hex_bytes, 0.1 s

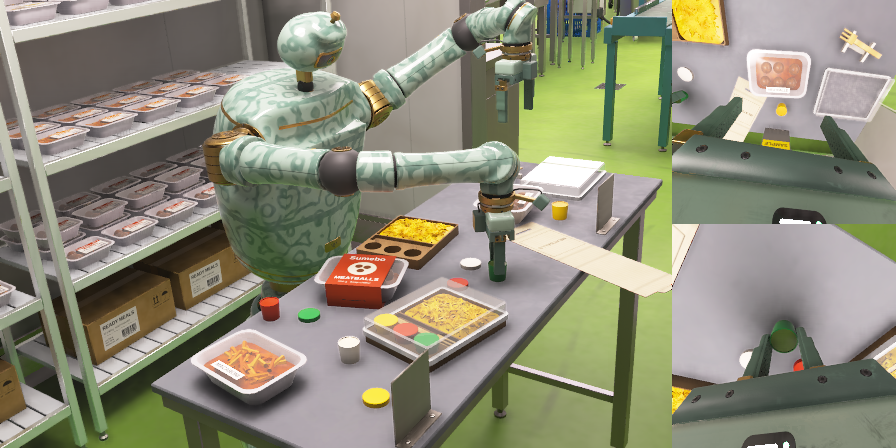R 263 686 1380, 0 100 1, -1 1 -100, 35. L 371 470 1717, 0 100 0, 65 0 76, 110. Base. Camera 721, -3 38 92, 100 9 0

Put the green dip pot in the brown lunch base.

7FF7FC7D7800800800B5C7E580182880180380E000800800800
